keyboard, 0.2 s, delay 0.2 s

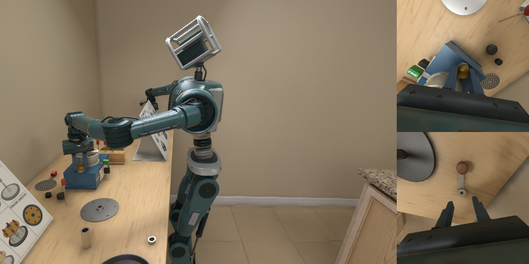R -325 538 1804, 14 98 11, -65 0 76, 44. L -465 501 861, -1 100 0, -85 0 -53, 25. Base. Camera 606, 3 33 94, 100 -8 0

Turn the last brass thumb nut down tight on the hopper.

L> e25 x25
